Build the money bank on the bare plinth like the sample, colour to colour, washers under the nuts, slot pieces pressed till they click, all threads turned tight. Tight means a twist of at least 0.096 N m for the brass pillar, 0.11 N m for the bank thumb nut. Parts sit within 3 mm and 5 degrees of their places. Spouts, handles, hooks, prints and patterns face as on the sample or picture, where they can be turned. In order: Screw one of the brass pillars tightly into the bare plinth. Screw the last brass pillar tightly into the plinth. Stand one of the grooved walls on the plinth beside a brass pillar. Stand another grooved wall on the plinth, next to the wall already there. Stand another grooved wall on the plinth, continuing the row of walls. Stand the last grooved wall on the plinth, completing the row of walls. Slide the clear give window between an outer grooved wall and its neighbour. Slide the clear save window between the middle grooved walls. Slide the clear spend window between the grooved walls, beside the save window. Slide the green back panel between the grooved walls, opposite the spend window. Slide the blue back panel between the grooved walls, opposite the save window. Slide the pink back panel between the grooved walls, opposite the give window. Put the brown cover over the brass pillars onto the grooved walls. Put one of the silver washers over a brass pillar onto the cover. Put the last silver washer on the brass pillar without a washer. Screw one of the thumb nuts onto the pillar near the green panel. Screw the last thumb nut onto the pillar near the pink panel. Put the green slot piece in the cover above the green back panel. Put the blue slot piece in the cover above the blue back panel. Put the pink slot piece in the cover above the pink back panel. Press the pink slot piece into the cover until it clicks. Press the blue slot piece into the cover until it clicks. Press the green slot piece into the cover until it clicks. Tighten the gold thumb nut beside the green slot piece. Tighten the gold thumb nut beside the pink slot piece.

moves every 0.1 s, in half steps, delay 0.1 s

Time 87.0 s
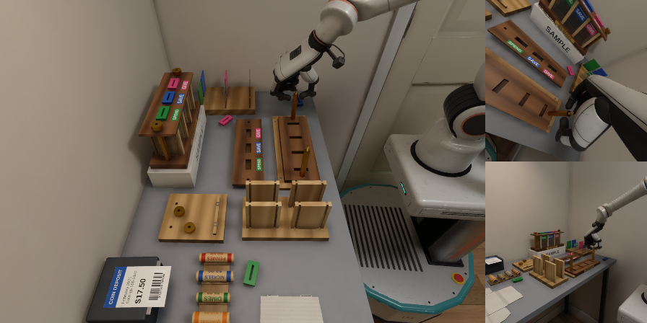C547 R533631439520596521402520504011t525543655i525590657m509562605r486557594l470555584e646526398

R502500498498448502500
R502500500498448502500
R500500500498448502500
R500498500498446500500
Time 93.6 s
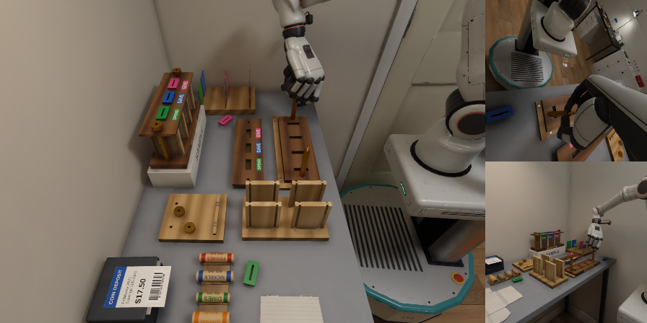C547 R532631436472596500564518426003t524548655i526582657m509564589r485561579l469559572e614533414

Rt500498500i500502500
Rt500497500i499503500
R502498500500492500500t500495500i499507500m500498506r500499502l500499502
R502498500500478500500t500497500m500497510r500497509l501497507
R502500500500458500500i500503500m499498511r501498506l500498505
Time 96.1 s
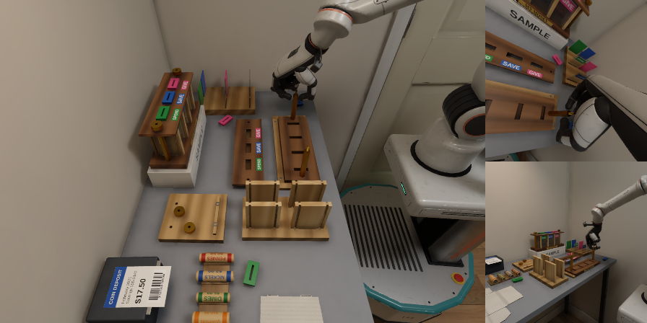C547 R534631438527595513410520538011t524543655i525590657m509562605r486557594l469555585e643526399

R500498500498446504500
R500498500498446504500
R500498500498448502500
R500498498498448502500
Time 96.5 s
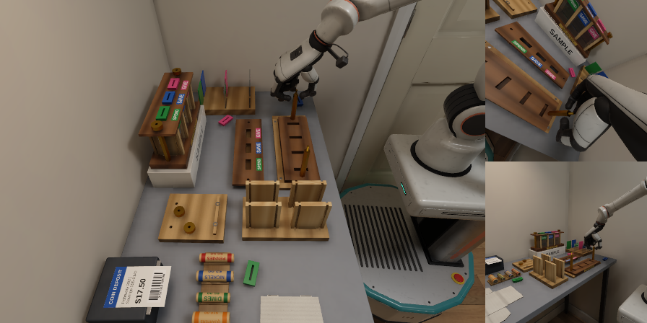C547 R534631439519596522402520498011t524543655i525590657m509562605r486557594l469555585e646526398

R500500498498448502500
R500500500498448502500
R500500500498446500500
R500498498498444500500
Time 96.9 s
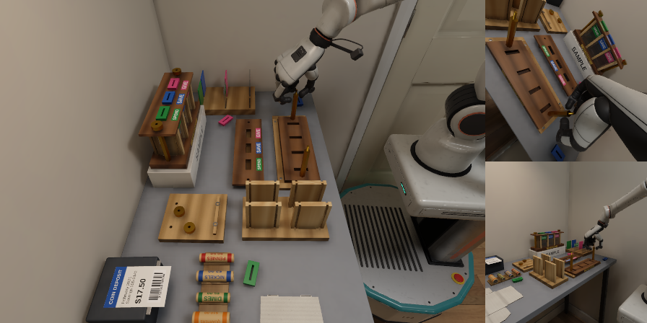C547 R533631439508596528411520459011t524543655i525590657m509562605r486557594l469555585e644526399

R500498498498444500500
R502500498498438500500
R502500500498430500500
R500500500498432498500
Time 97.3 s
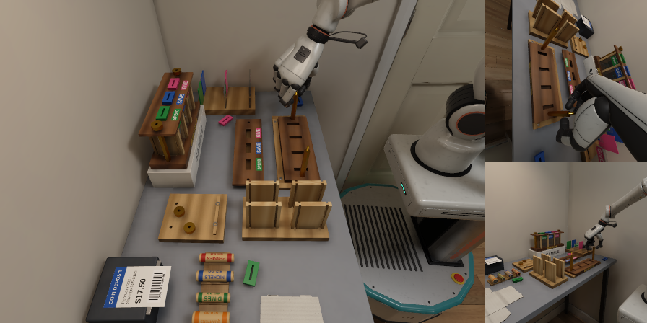C547 R532631438492596528446519418011t524543655i525590657m509562605r486557594l469555585e638526403

R500500500498444498500
R502500500498460498500
R502500500498480498500
hold
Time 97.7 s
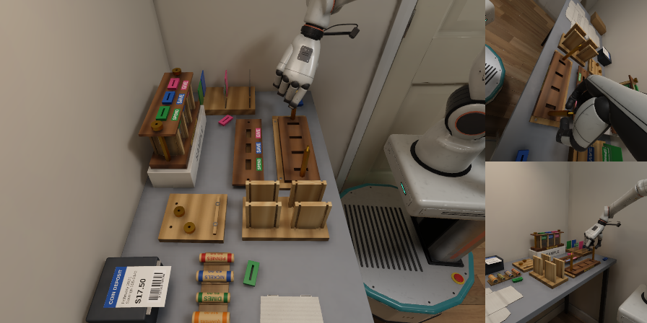C547 R532631438486596524469519407011t524543655i525590657m509562605r486557594l469555585e632527406

hold
hold
Rt500503500i500496500
R502498500500502500500t500505500i500494500
hold
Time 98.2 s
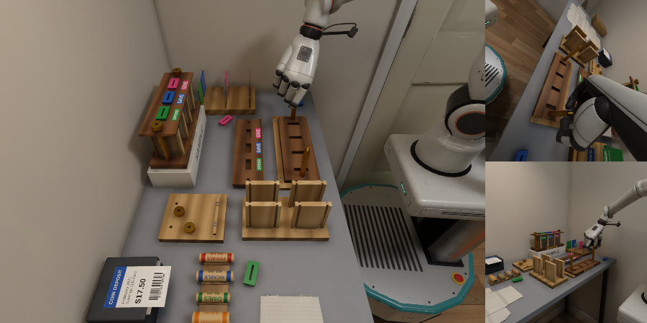C547 R532631438486596524468519407008t524545655i525588657m509562605r486557594l469555585e632527407

Rt501503500i501494499
Ri501494499
R500500500500502500500t500498500i500494500
R500500500500512500500t500500499i500498499
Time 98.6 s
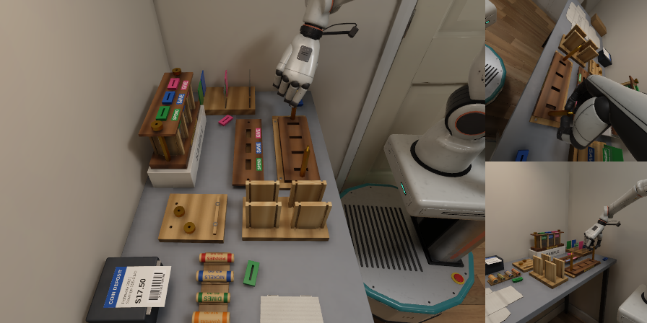C547 R532631438487596524467519407002t524548655i526582657m509562605r486557594l469555585e632527406

R502500500500526500500t501505498i501495497m500500497r500501497l501501497
R502498502500546500500t501511496i502492495m500500495r500500496l501501496
R502498502500564502500t502511495i502490494r500500496
R502498502500568502500t501512495i502488494m500500495r500500496l501501496
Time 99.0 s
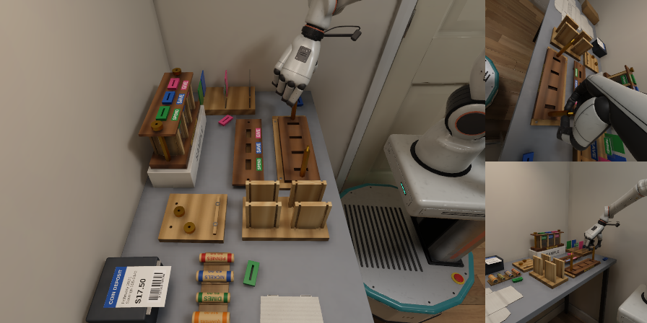C547 R532631438494596527444519419001t525549654i526582657m509562601r486557591l470556582e637526403

R502498500502562502500m500500496r500500496
R502498500502560500500t501511496m500500496r500501496l501501497
R502498500502558500500m500500496r500501496l500501497
R502498500502556502500m500500496r500501496l500501497
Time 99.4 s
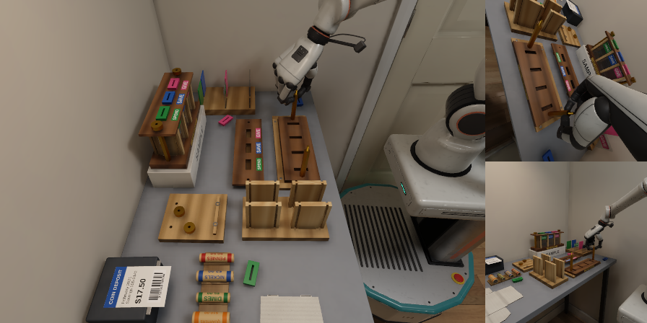C547 R533631439508596526413519455001t525550654i526581657m509562596r486557586l470557577e643526400

R502498500502554502500m500500496r499501496l500501497
R502498500502550500500m500501496r499501497l500501497
R502498500502550500500
R502498500502552500500m500502498r500502498l500501498
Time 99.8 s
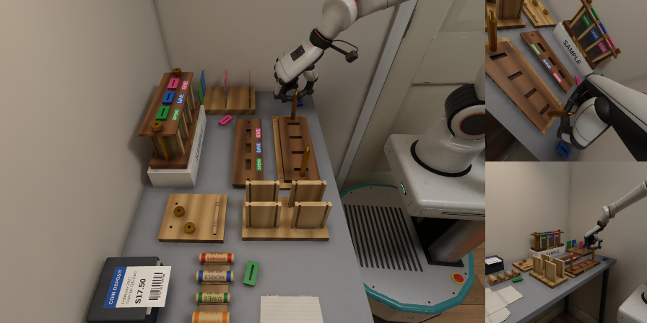C547 R533631439517596521402519493001t525550654i526581657m509563591r486558581l469559574e646526398

R502498500502552498500
R502498502502552498500
R502500500502556498500
R502498500502564498500t500510495r499501499
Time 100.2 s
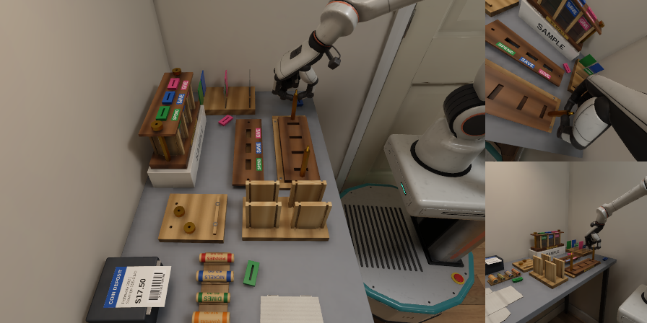C547 R534631438524596513407519533001t525550654i526581657m509564589r486560580l469560572e644526399

R502498500500568498500
R502500500500580498500
R504498500500594498500
R504498500500600496500
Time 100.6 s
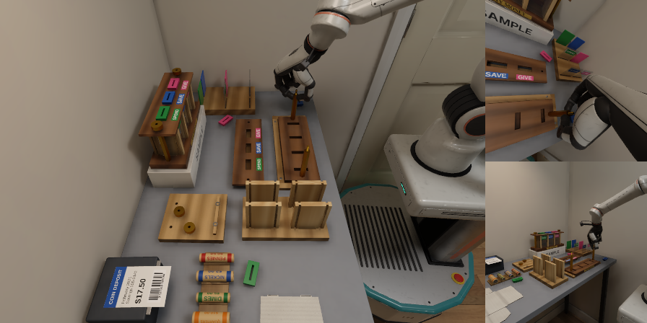C547 R535631438527596498440519578001t525550654i526581657m509564589r485561579l469560572e636527400

R502498500500604496500
R502498498500604496500
R502498498498604498500
R502498498498604498500
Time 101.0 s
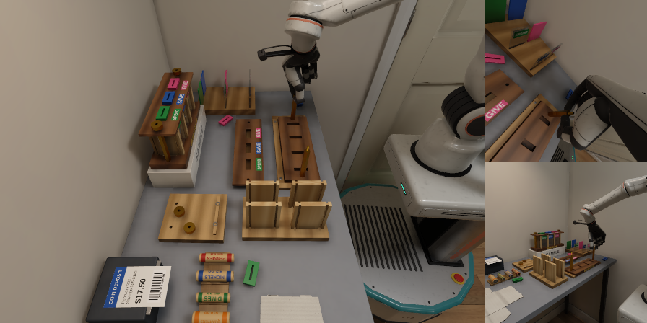C547 R535631437518596479514518597002t525550654i526581657m509564589r485561579l469560572e620530403

R502498498498604498500
R500498498496604498500
R500498498496604498500
R500498498496604500500
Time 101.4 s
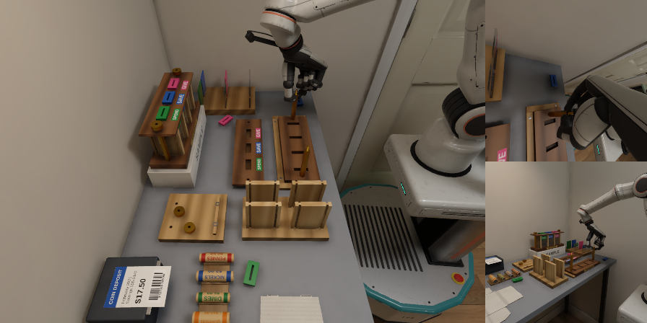C547 R534631436498596473580518558002t525550654i526581657m509564589r485561579l469560572e609535408

R500498498496604500500
R500498498496604500500
R498498498498604502500
R498498500498598502500
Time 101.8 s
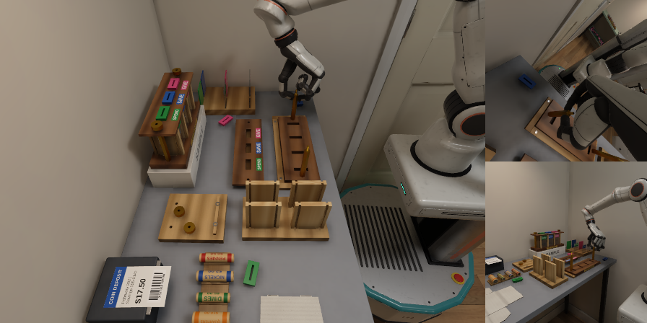C547 R533631435480596483597518484002t525550654i526581657m509564589r485561579l469560572e608536413

R500498500498588502500t500510496i503487493r500501500
R500498500498568504500
R500498502498546504500
R500498502498526504500
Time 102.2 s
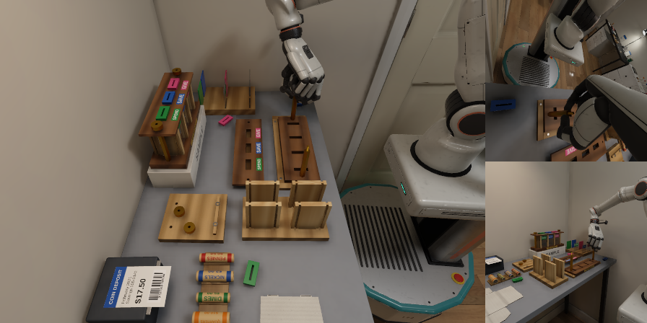C547 R532631436474596498571518432002t525549654i527581657m509564589r486561579l469560572e613534414

R502498502500510502500
hold
hold
R502498502500500502500t500507497i501491495
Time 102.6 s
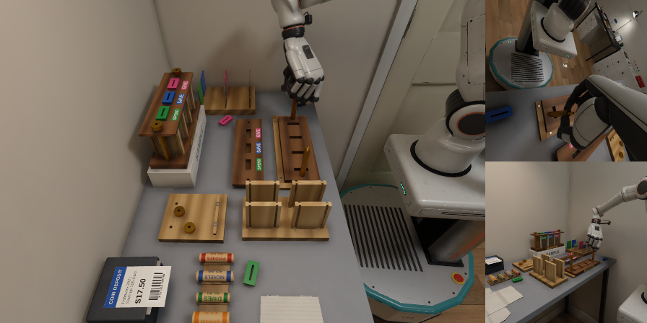C547 R532631436473596499565517426002t525549654i527581657m509564589r486561579l469560572e614534414

R502498502500502502500t500502499i500497499
Rt500499500i500501500
Rt500499500
Rt500498500i500502500
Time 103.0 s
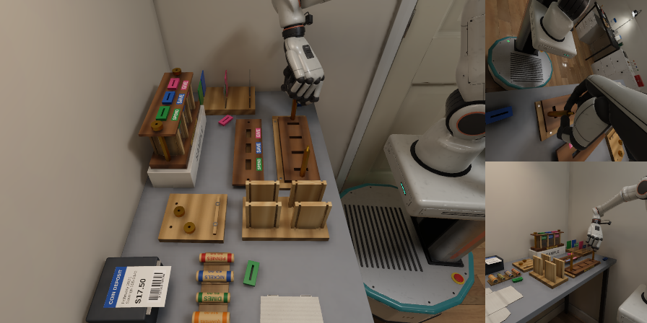C547 R532631436473596499564518425004t524548655i526583657m509564589r486561579l469560572e614534414

R502498500502498502500t500497500i500503500
R502498500500486500500t500494500i499508500m500499503r500499502l500499502
R502498498500470500500t500496500i499507499m500498509r500498506l500498505
R502500500500450500500t500498500i499504499m500497511r500495507l502495506
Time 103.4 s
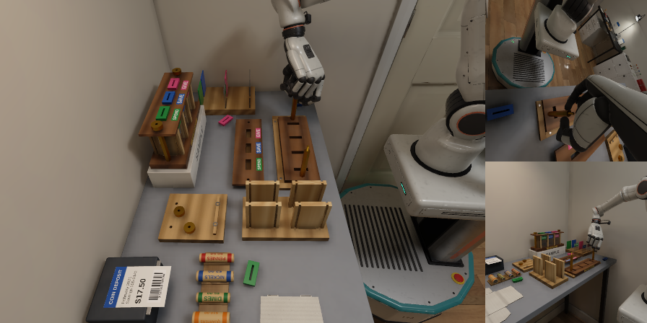C547 R532631436473596496572518433012t524543654i526590657m509563593r486560582l469559574e613534414

R504500500500434500500m500499510r500498508l501498504
R502500502502416500500m500500507r500500505l500500502
R502500502502404500500r500501505l500500502
R502500500502400498500r500500503l501500502
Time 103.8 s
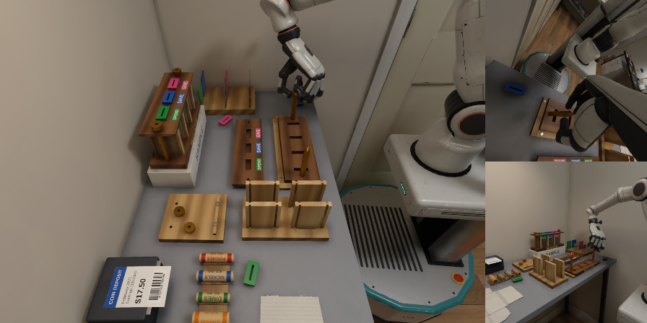C547 R533631436478596480597519488012t524543654i525591656m509562604r486558590l469556579e608536413

R502500500502400498500m500500501r500500503l501500502
R502500502502398498500r500500502l500500502
R502500502502398498500l500500502
R500498502502396500500l500500503
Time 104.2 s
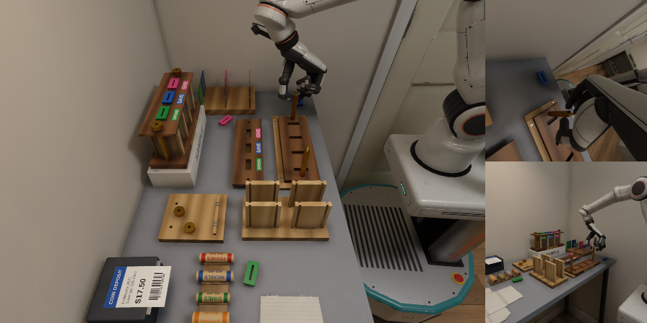C547 R534631436499596471578519559012t524543655i525591656m509562605r486558593l469556582e609534407

R500496502504398500500
R502498502504398502500
R500498502502398502500l501499501
R500496500502396502500
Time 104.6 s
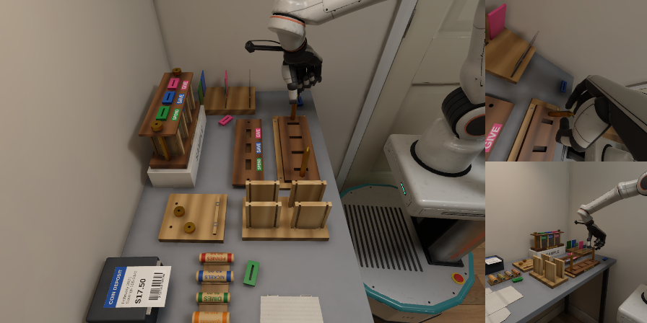C547 R535631437522595480503520598012t524543655i525591656m509562605r486557594l470556585e620530403

R500498500502398502500
R500498500502398502500
R498498500500400504500
R498498498500408504500
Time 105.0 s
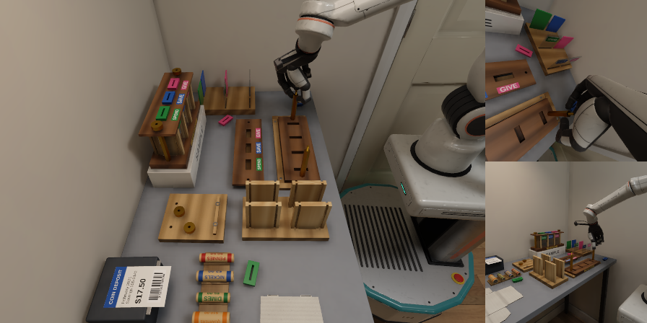C547 R535631438530595498441520578012t524543655i525591656m509562605r486557594l470555585e635527400

R500498498500420504500
R500498498500426504500
R500498500498436504500
R500498500498444504500
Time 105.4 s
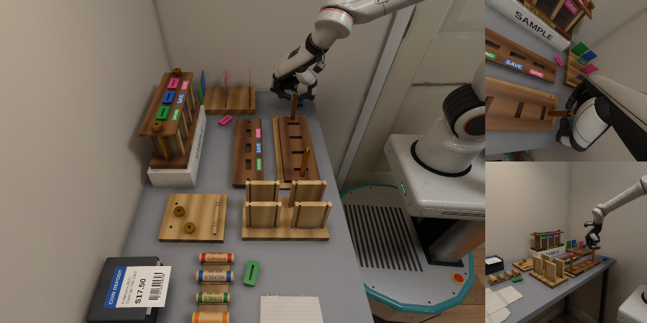C547 R534631438526595514408520533012t524543655i525591656m509562605r486557594l470555585e644526399

R500498500498446504500
R500498500498446502500
R500498500498448502500
R500498498498448502500
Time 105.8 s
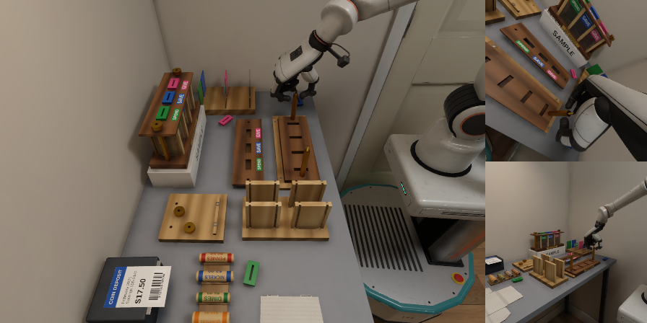C547 R533631439518596523402520493012t524543655i525591656m509562605r486557594l470555585e646526398

R502500498498450502500
R502500498498448502500
R500500498498446500500
R500498500498444500500
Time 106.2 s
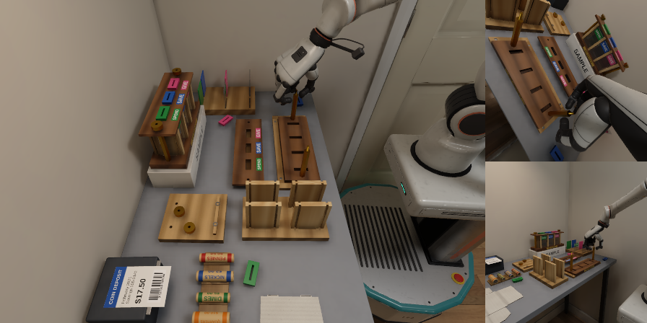C547 R533631438505596529416520450012t524543655i525591656m509562605r486557594l470555585e643526399

R500500500498442500500
R500500498498436500500
R500500498498430500500
R502498500498436498500
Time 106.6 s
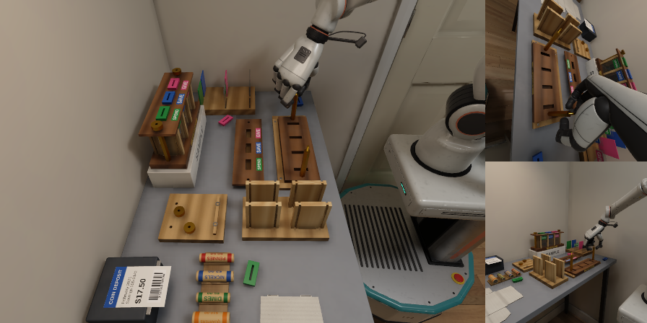C547 R532631438492596528445519419012t524543655i525591656m509562605r486557594l470555585e637527403

R502500500498448498500
R500500500498466498500
hold
hold
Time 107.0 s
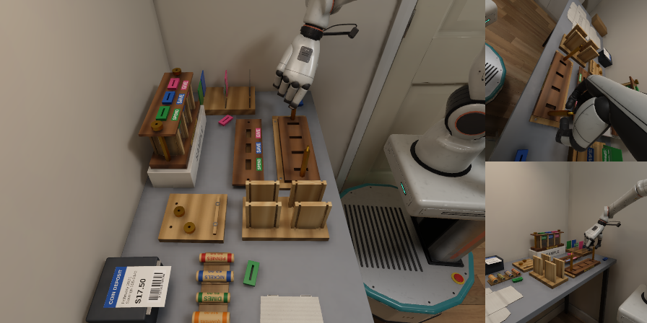C547 R532631438485596524469519407012t524543655i525591656m509562605r486557594l470555585e632527407

R502500498
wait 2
Rt500503500i500498500
R502498500498502500500t500505500i500495500
hold
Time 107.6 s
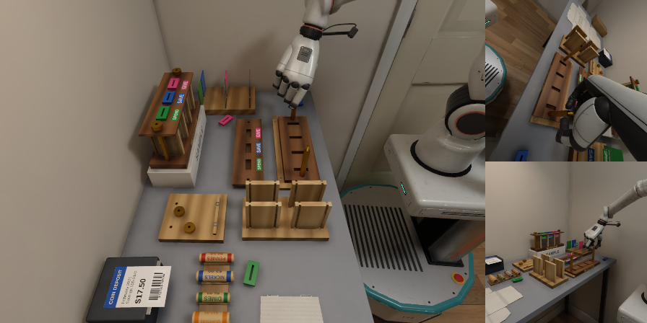C547 R532631438486596524468519407009t524545654i525590656m509562605r486557594l470555585e631528407

Rt500503500i500495500
Rt500502500i500495500
R502500500502502500500t500502500i500495500
R500500500500512500500t500497500i501495500
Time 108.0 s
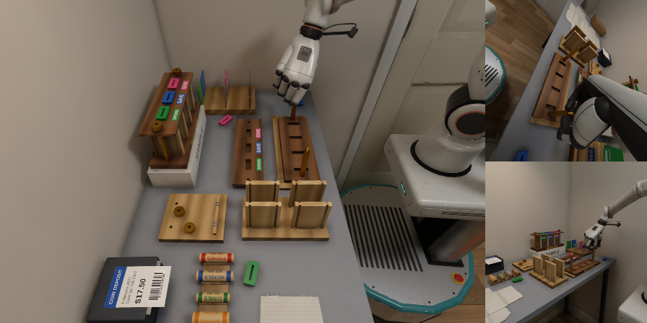C547 R532631438487596524467518407003t524548655i525583657m509562605r486557594l470555585e632527407

R500498500500526500500t500500499i500498499
R500500502500548500500t501506497i501495497m500500497r500500497l500501497
R502498502502564500500t501511496i501491495m500499495r500500496l501500496
R502498502502566502500t501511496i502490495r500500496l501501496
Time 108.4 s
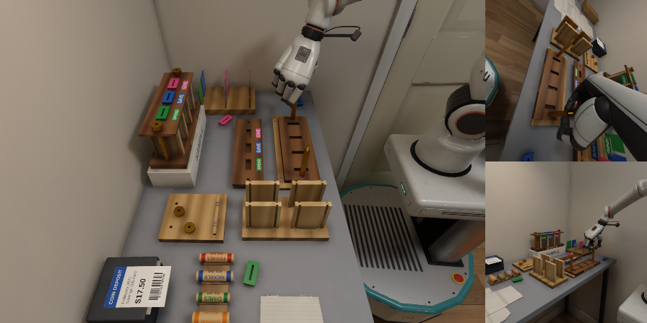C547 R532631438495596526444519420001t525548654i526581656m509562603r486557592l470556583e637527403

R502498502502562502500t501511496i502488494m500500495r500500496l501501496
R502498502500560502500m500500495r500500496l501501496
R502498500502558502500m500500496r500501496
R502498500502556500500m500500496r500501496l500501497
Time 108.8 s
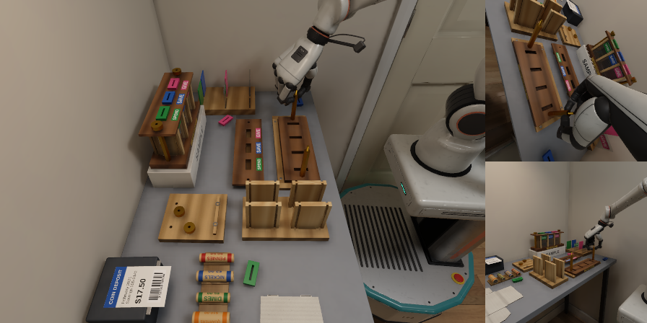C547 R533631439507596526413519455000t525550654i526581656m509561597r486557587l470557578e643526400

R502498500502552500500m500500496r500501496l500501497
R502498500502552500500m500500496r499501496l500501497
R502498500502552500500m500501497r499501497l500501497
R502498500502550500500
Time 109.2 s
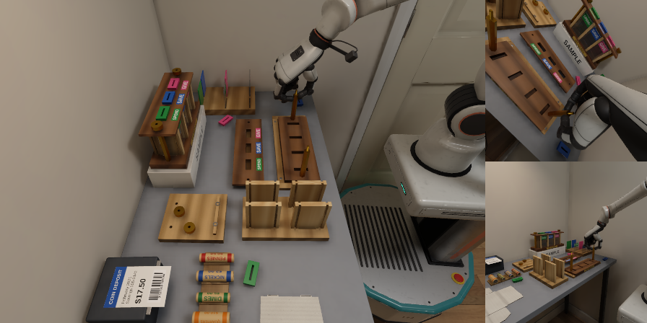C547 R533631439517596521402519494001t525550654i526581657m509561592r486558582l470558574e646526398

R502498500502552500500m500502498r500502498l500501499
R502498500502552498500
R502498500502556498500
R502498500502564498500
